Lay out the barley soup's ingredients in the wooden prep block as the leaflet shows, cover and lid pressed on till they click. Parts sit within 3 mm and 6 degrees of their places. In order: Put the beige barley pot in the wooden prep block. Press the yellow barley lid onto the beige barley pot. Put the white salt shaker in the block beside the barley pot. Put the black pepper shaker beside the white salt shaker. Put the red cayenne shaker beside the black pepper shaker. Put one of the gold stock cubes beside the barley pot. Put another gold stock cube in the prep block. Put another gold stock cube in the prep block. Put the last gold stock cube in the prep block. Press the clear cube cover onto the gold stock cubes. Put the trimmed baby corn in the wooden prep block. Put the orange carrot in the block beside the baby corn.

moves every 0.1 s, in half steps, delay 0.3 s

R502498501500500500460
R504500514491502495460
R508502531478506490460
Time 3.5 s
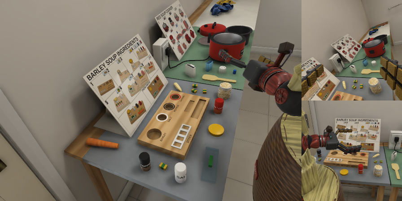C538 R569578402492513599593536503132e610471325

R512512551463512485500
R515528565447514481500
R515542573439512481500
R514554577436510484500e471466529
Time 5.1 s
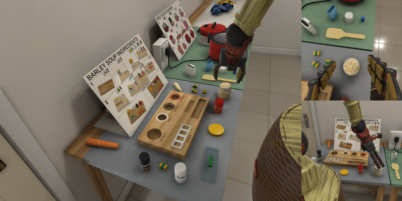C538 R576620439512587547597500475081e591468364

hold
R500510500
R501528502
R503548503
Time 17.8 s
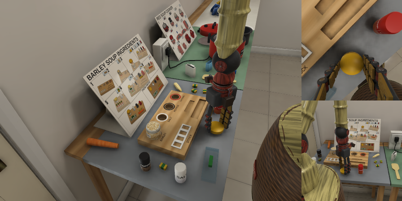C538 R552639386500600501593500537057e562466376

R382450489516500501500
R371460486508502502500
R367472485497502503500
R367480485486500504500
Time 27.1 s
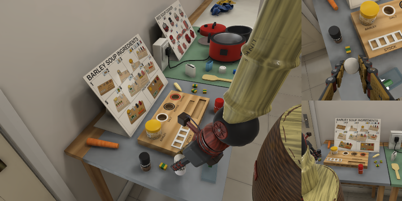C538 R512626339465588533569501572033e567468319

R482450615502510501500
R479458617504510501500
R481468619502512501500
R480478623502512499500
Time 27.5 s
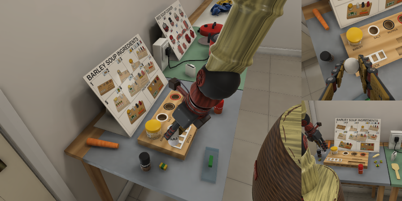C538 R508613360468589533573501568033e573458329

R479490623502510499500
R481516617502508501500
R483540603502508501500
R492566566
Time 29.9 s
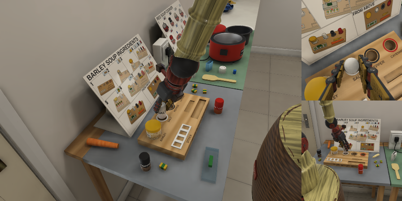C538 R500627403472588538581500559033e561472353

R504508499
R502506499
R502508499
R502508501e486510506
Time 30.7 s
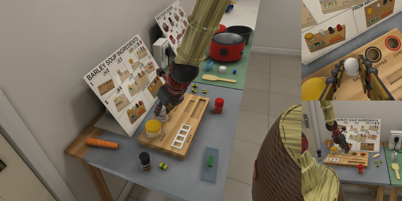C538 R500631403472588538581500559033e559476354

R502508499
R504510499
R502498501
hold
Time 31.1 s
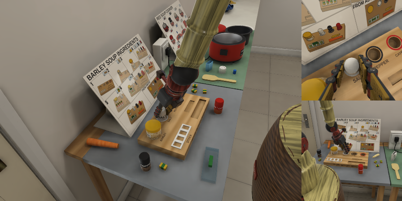C538 R500633403472588539581500558033e558478355

R502498501
hold
hold
hold
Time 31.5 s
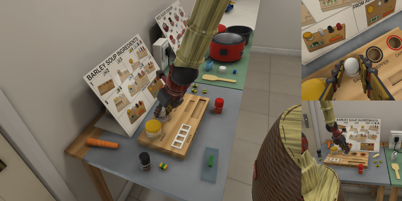C538 R500633403472588538581500559033e558478355

R504498499500500500518
hold
hold
hold
hold
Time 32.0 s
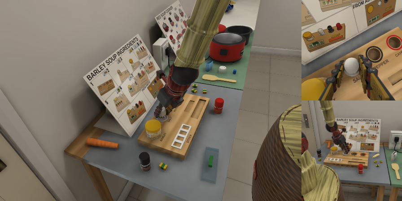C538 R500633403472588538581500559033e558478355

hold
hold
hold
R502492501
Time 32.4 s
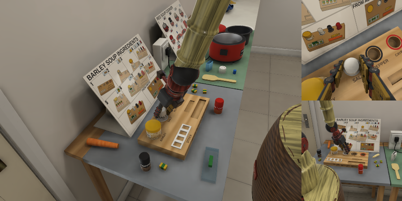C538 R500633403472588538581500559042e558478355

R502470501
R501442498
R501410496501500498500
R499398483503500497510
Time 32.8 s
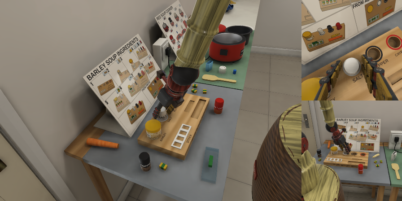C538 R500633403472588538581500559052e559477355

R484420446507498491500
R475454406508498488500
R468484381508496488500
R465500374506492493500
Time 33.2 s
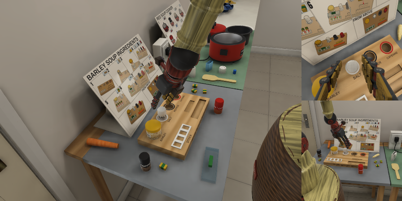C538 R500617401472588539581499559052e563464351

R467512374502490501500
R468518379496488507500
R468524385493486510500
R470528394492488512500
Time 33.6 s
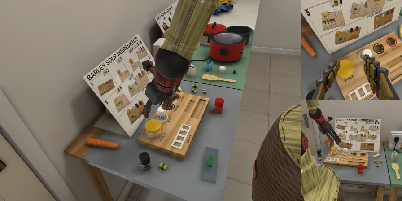C538 R493611379477587543579490561062e557459338

R477530414493490510500
R485528442494494507500
R494516471495496503500
hold
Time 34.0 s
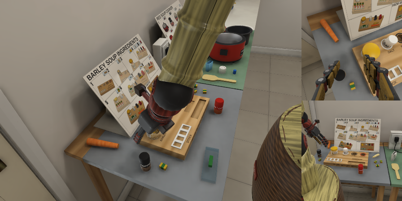C538 R486616355469587539574496567062e554463327

R504498501
hold
hold
hold
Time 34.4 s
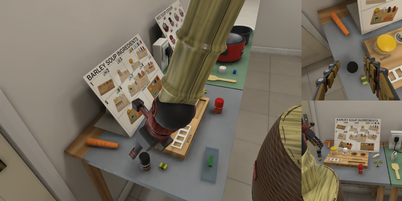C538 R483620347465587536572500570062e552466323

hold
R501496502
hold
R503498503
hold
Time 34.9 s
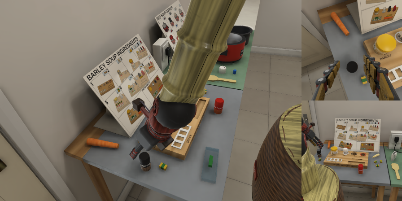C538 R484621347465587536572500570062e552466323

hold
R502500501
R501516502
R501536502
R501554502
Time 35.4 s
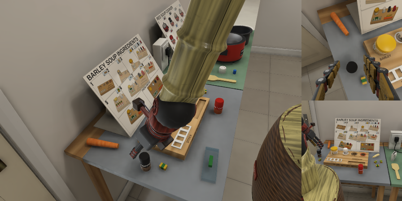C538 R484621348465587536572500570062e552466324

R502560501500500500486e454550499
R502548501
R502532501499500502464
R504514501
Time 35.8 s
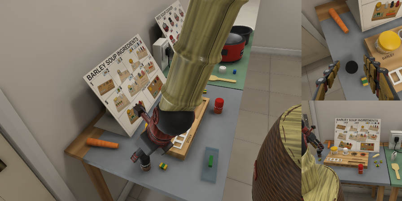C538 R483628348465587536572500570062e547471324

hold
hold
hold
hold
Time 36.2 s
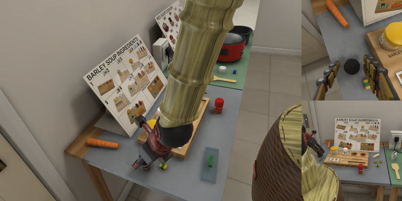C538 R483636348465587536572500569058e543478324

hold
R502498501
hold
hold
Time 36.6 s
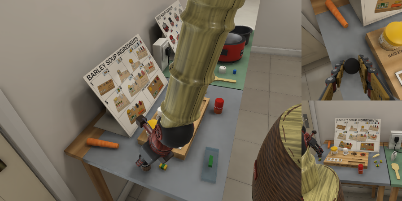C538 R483636348465587536572500570034e543478324

R502494501
R502476501
R502452501
R503422503
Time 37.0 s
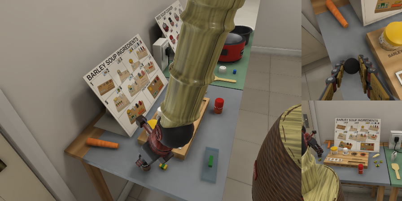C538 R483636348465587536572500570034e543478324

R507402510500502500500
R517400542500506500500
R528414577501510498500
R537440604501512498500
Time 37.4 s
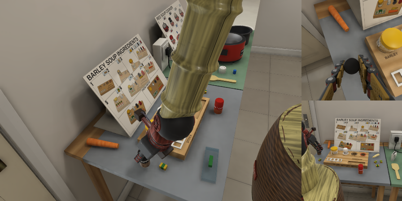C538 R483627348465587536572501570033e548471324

R541460618500514500500
R544478623502514501500
R546484623502516501500
R548492624502516499500
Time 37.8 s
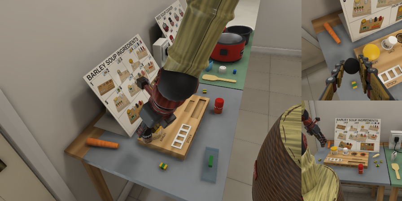C538 R488610361467587537575501566033e560458330

R546496623502516499500
R546502623502514499500
R546508623502514501500
R545518619502512501500
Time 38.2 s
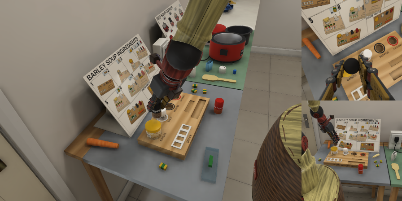C538 R497607386471587540582501558033e566456341

R541532605502510501500
R526558563
R512576524e462564537
R502570499
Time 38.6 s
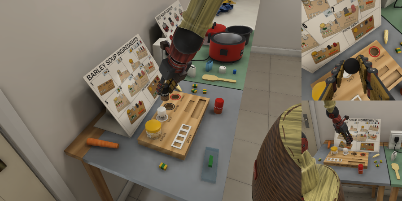C538 R506609411475587542586501550033e568459353

R500548494
R501522496
R505506497
hold
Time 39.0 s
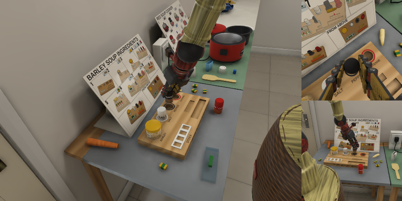C538 R509623420476587544588500548033e564470362

hold
hold
hold
hold
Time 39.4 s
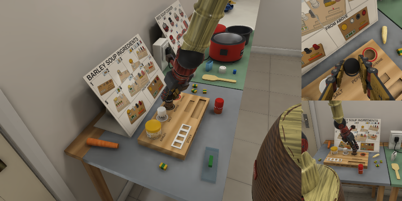C538 R509626420476586544588500548033e563473362

R501496496
hold
hold
hold
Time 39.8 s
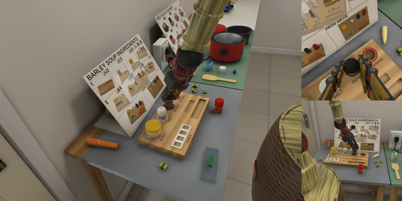C538 R509626420476587544588500548033e563473362

hold
R502498499
R502500499
R502504499
R502506499
R502508499
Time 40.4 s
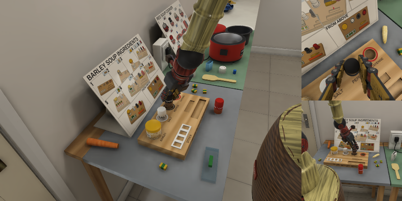C538 R509626419476587544588500548033e563473362

R502508499
R502508499
R502508499
R502510499
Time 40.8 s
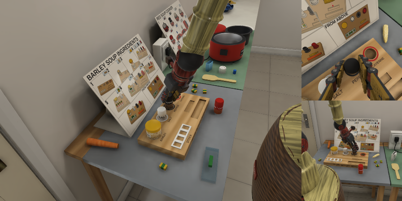C538 R509628419476587544588500548033e562474362

R502510499
R501508498
R502506499
R502508499
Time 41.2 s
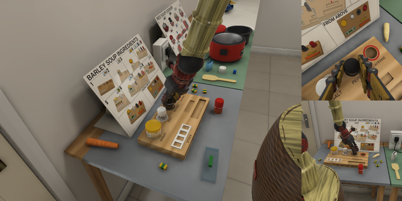C538 R509631419476587544588500548033e561476363

R502508499
R502508499
R502508499
R502498499
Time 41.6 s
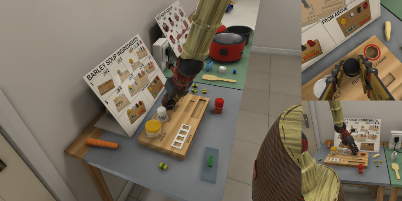C538 R509633419476587544588500548033e561478363

hold
hold
hold
hold
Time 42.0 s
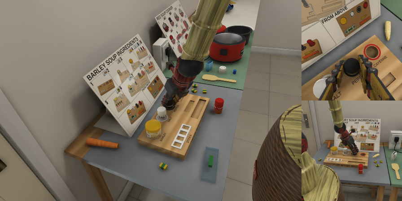C538 R509633419476586544588500548033e560479363

hold
R502498499500500500518
hold
hold
hold
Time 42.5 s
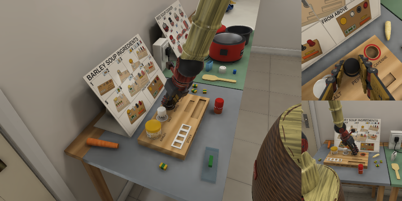C538 R509633419476586544588500548033e561479363

hold
hold
hold
R501478498
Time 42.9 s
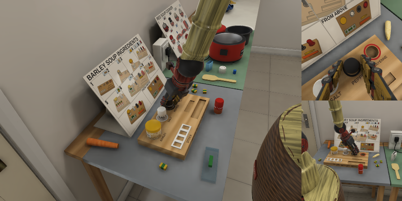C538 R509633419476587544588500548050e561479363

R501452498
R500418500
R504396499500502500510
R530400498501506496500
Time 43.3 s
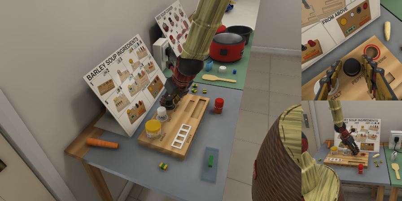C538 R509631419476586544588500548052e561478363

R567428492501514490500
R603464488501522484500
R623492485501528482500
R634510482499530487500
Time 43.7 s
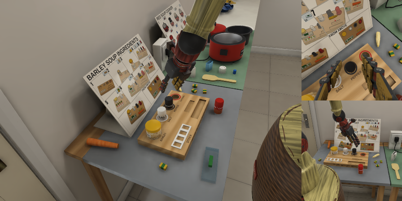C538 R512612419478587545589499546053e568463358

R634518482499528498500
R632526481498526506500
R625532484499524512500
R600536485499518512500
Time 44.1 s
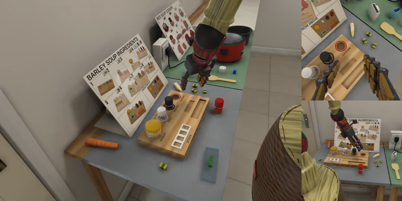C538 R536611416494588547595491529062e574455355

R568538488498512508500
R536528491
R513514498500504500500
hold
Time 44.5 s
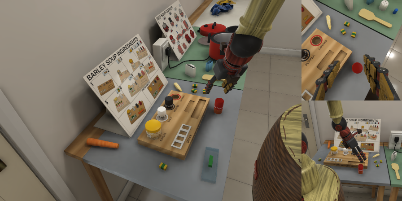C538 R559618413493588547599500515062e587459353

hold
hold
hold
hold
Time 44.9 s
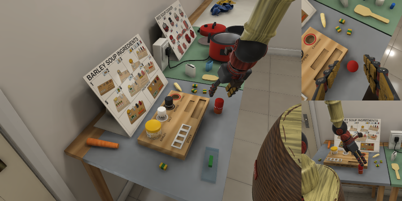C538 R562621413494588547599500512062e589462353

R502496499
hold
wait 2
R502518501e484512518
R501538502
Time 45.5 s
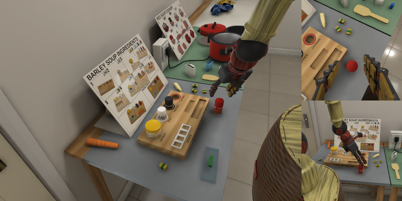C538 R562621413494588547599500512062e589462353

R503558503
R501558502500500500486
R502548499
R502532499502500501464
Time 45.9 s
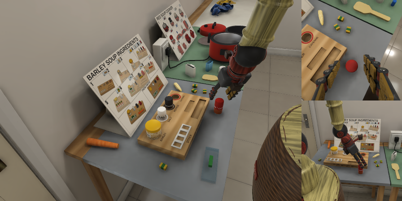C538 R562626413494588547599500512062e587465356

R502516499
hold
R501496498
hold
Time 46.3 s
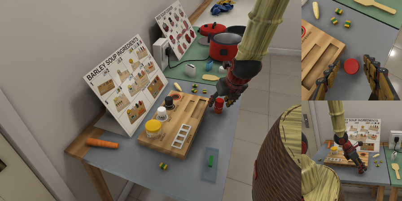C538 R562636414494588547599500512060e583474361

hold
hold
hold
hold
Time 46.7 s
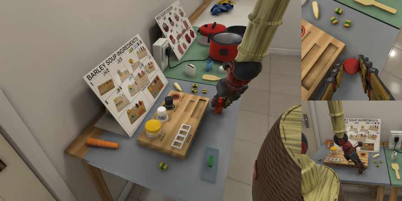C538 R562636414494588547599500512034e583474361

hold
R502494499
R502478499
R500456500
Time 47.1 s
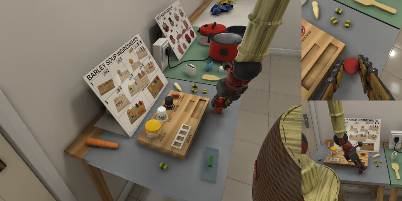C538 R562636414494588547599500512034e583474361

R488432505
R471422513
R439434531
R412458548
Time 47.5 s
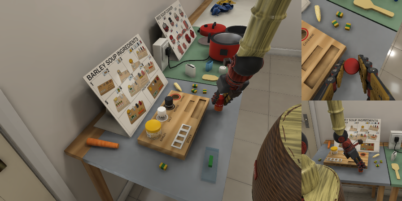C538 R562630414494588547599500512034e585471359

R393480555
R390494556
R393502555
R398506552501500502500
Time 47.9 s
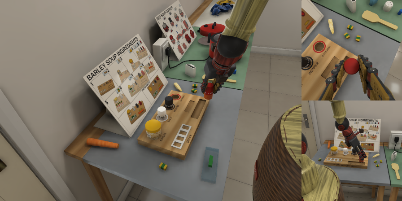C538 R548619421495588547599500512034e581462359

R408512545
R425518537
R455524520
R483524508
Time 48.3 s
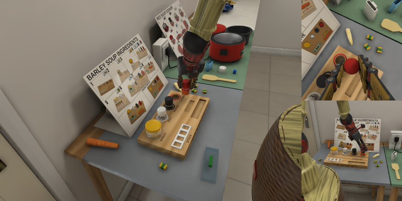C538 R526620432495588547599499512034e566465368

R500514500
hold
hold
hold
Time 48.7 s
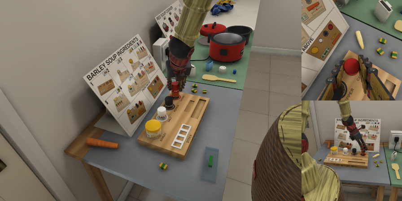C538 R517626436495588547599500512034e558472372

R501498496
hold
hold
R501496496
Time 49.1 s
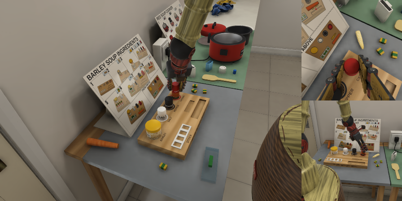C538 R517626436494588547599500512034e558472372

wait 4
R501500498
R501502498
R503506497
R503506497
